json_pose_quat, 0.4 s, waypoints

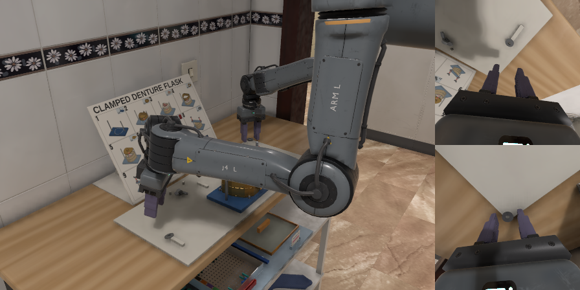R 556 -316 20, 0 0 -100, 50 86 0, 42. L 414 300 110, 24 0 -97, -41 91 -10, 36. Base. Camera -168 791 633, 56 -70 -44, -78 -62 -1
{"right": {"position": [0.556, -0.316, 0.020], "rotation": [0.001, 0.260, 0.966, -0.001], "gripper": 0.042}, "left": {"position": [0.414, 0.300, 0.110], "rotation": [0.118, -0.214, 0.969, -0.028], "gripper": 0.036}, "base": [0.000, 0.000, 0.000]}

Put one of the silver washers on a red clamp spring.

{"right": {"position": [0.556, -0.317, 0.019], "rotation": [0.000, 0.260, 0.966, 0.000], "gripper": 0.000}}
